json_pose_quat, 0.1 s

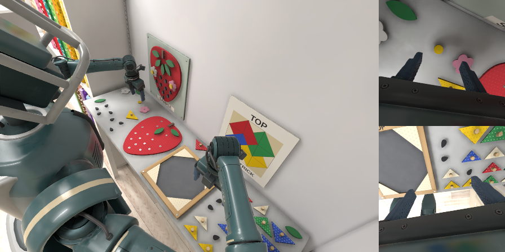R 369 -288 169, 1 0 -100, 8 -100 0, 110. L 504 399 67, 14 2 -99, 15 -99 0, 74. Base. Camera 79 -434 742, 52 49 -70, 75 -66 9
{"right": {"position": [0.369, -0.288, 0.169], "rotation": [0.002, -0.999, -0.041, -0.003], "gripper": 0.110}, "left": {"position": [0.504, 0.399, 0.067], "rotation": [0.003, -0.995, -0.077, -0.070], "gripper": 0.074}, "base": [0.000, 0.000, 0.000]}

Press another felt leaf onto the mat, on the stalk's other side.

{"left": {"position": [0.533, 0.454, 0.063], "rotation": [-0.003, -0.996, 0.028, -0.086]}}
